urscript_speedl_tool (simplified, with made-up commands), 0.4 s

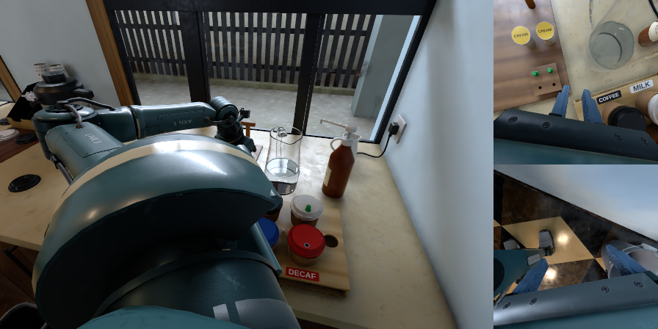R 181 929 -404, 1 100 -1, 36 -1 -93, 110. L -10 429 581, 23 94 25, 75 -1 -67, 25. Base. Head 70 36. Camera 1417, 0 59 80, 100 0 0

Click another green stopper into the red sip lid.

right: speedl(in_tool([0.000, 0.000, 0.000, 0.00, 0.00, 0.00]), a=5)
right: rq_move(0)
left: speedl(in_tool([0.043, -0.149, 0.106, 0.40, 0.01, -1.13]), a=5)
left: rq_move(198)
set_base([0.000, 0.000, 0.000])
set_head([0.00, 0.00])
